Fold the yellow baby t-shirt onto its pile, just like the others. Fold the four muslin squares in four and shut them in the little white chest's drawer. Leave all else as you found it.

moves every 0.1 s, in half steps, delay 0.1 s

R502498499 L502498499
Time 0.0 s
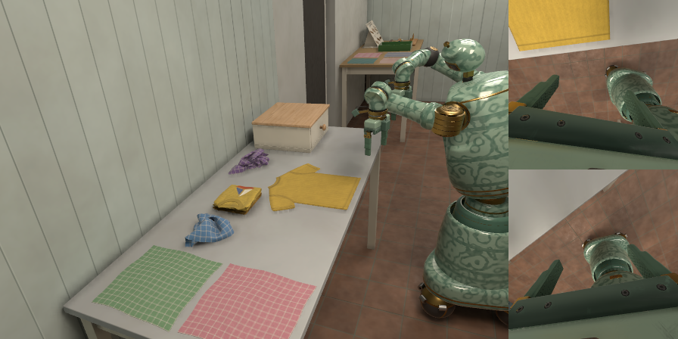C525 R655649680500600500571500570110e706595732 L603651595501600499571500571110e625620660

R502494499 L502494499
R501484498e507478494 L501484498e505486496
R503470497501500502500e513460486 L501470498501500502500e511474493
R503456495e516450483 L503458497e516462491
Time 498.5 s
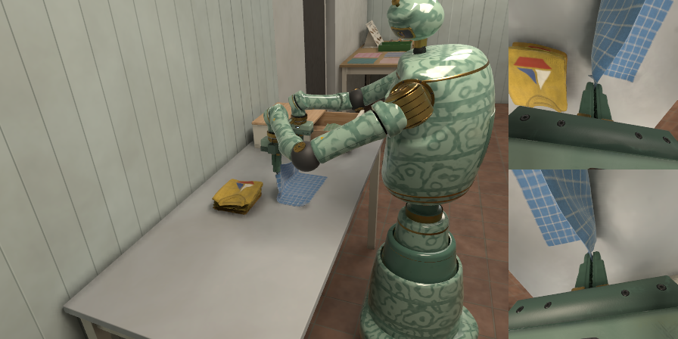C525 R536664636495600508410492543002e604622662 L507662581491600499590507457002e529618510

R533528477509500518500 L535530476509500518500e523540454
R534528478509500516500 L537530477507500517500
R534530480506500515500 L538530479506500515500
R534530480506500513500 L536532480506500513500
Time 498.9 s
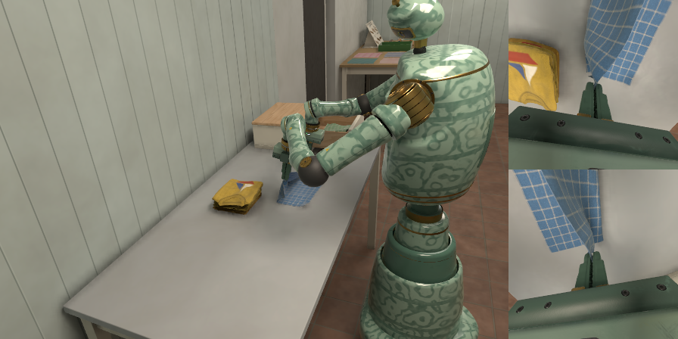C525 R543670631483597514412478543002e613629663 L515668575479598504588521457002e533625501

R533528483506500513500 L535532482508500512500
R529528484505500511500 L531532483507500511500
R525528487505500509500 L529530486505500509500
R524530487504500507500 L527530486505500509500
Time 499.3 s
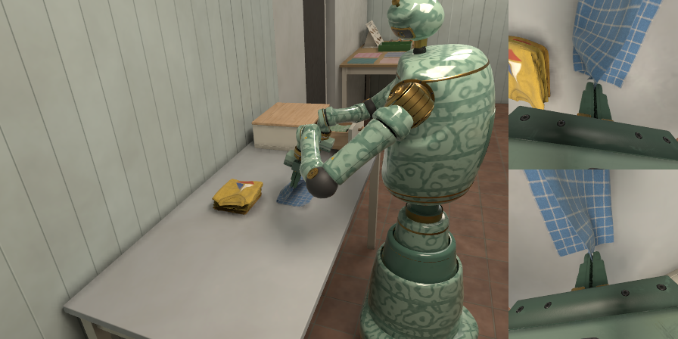C525 R549676628474595518415469541002e620634662 L522675572470595509586531458002e538630495

R520526490502500508500 L526528489504500507500
R518524491502500506500 L522528488502500506500
R517520493504500505500 L518522491502500506500
R509512495 L511514495
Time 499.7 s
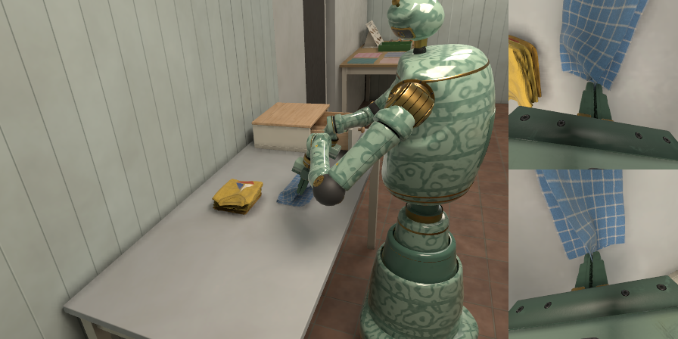C525 R553682625469593520416464541002e624637662 L526681569465593511584536459002e542634491

hold
hold
R500500500
hold
hold
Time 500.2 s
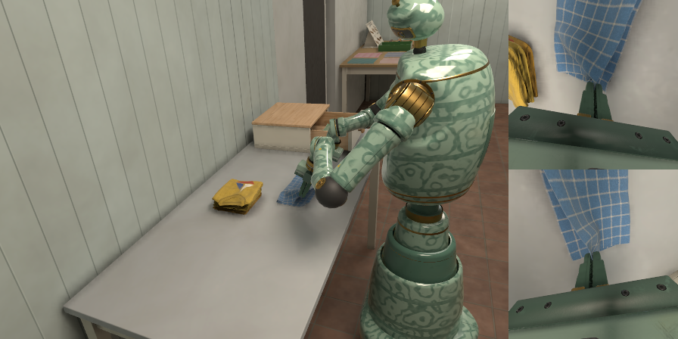C525 R554683625469593521417462540002e625637662 L527682569465593511583537459002e542634491

R502504499 L502504499497498503500
R504508499502502501500 L503510497493496506500
R506512498 L505514496492494508500
R506514498502502501500 L505516496490494509500
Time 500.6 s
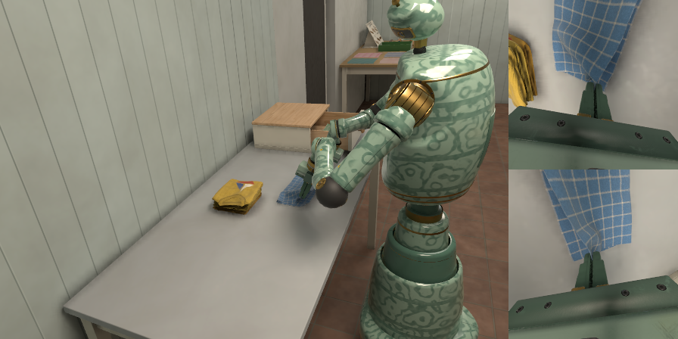C525 R554685625468592523417461541002e625638661 L528685568460592506583538460002e543636493

R504514499503500503500 L503518497490494509500
R505514496502500501500 L503516497490494509500
R505512496504502501500 L505514496490494509500
R504510499 L505512496491494506500
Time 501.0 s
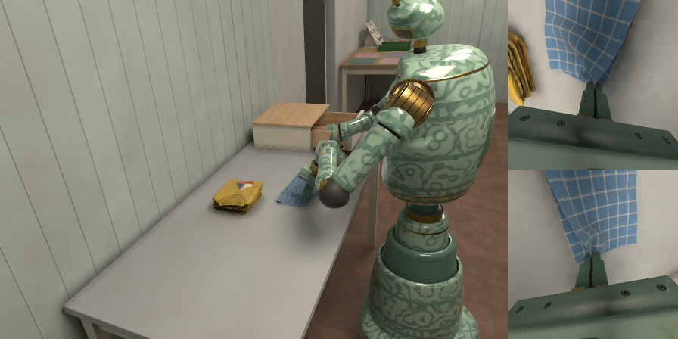C525 R555688624468591525418460540002e626639660 L529688568455589498582540460002e546639497

R502506499
L502502499499500502500
hold
L500498500
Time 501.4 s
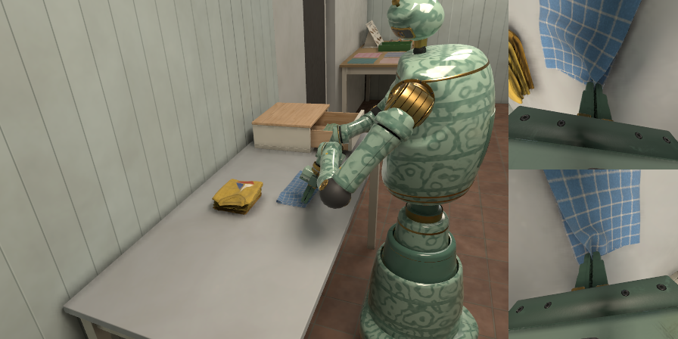C525 R555689624467591525418459540002e626639660 L529689567454588496582541460002e546639498

hold
hold
L500500500
L498500501
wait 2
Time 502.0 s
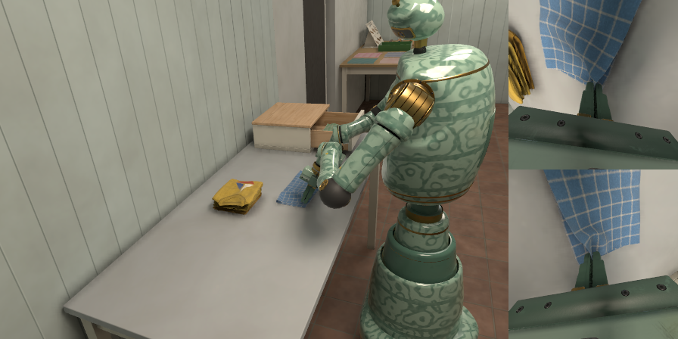C525 R555689624467591525418459540002e626639660 L529689568454588496582541460002e546639498

hold
R506498498 L505498496
R510498497 L509498495
R511498495 L511500493
R511500495 L513500494
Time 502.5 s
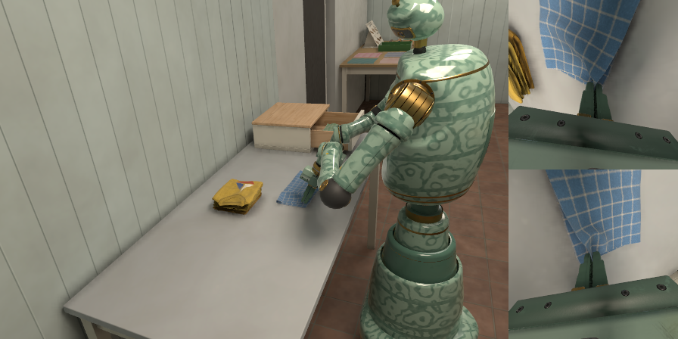C525 R556688624467591525418459540002e627640660 L530688567454588496582541460002e547640497

R511500495 L513500494499498498500
R511500495502498499500 L511498495
L507498496
R504498499
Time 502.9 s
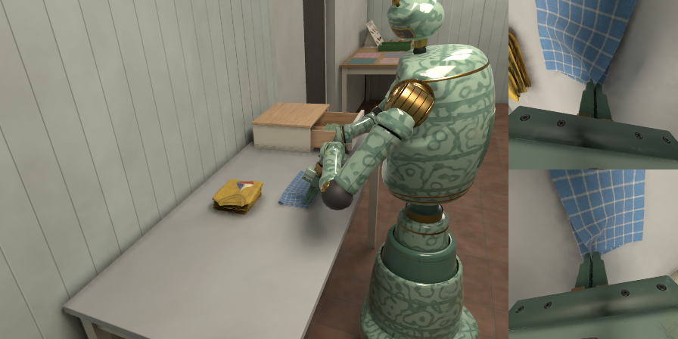C525 R559689623467591526418459539002e628640660 L532688566454589495583540461002e548640497

hold
hold
R502500499494500491510 L500500500495502491510
R503502497488502480518 L502500499491504482518
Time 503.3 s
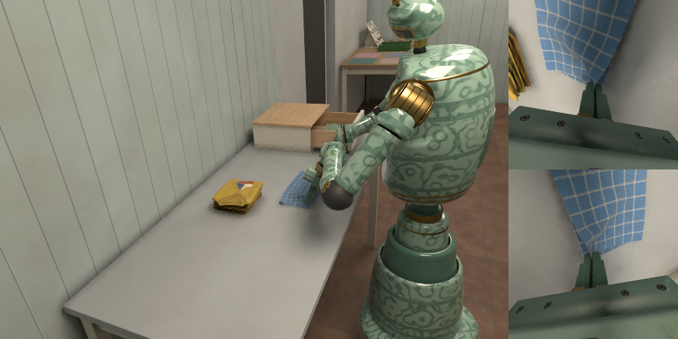C525 R559688623468591525417460539002e628640660 L532688566455589495583540460002e547640497

R503502497488502478500 L504500499494504477500
R506502498491500482500 L505502496500502477500
R506498498495500489500 L505500496503502487500
L504500499501502496500
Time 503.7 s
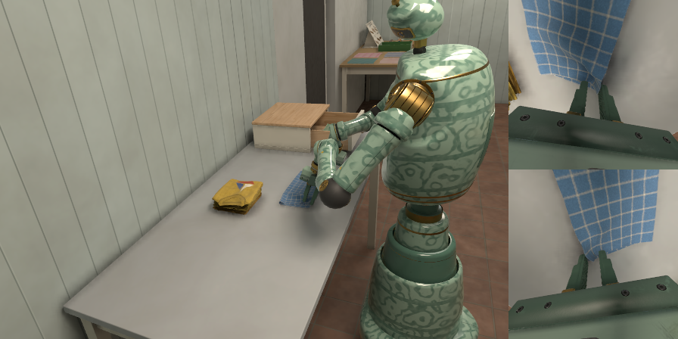C525 R560689623481596518413475543020e625639660 L533689565469595493587525458020e546639497

R505500496499500498500 L505500496501502496500
R510502497499500496500 L507500494502502493500
R514502496499500496500 L510500491504502493500
R515500496499500496500 L512500491505500495500
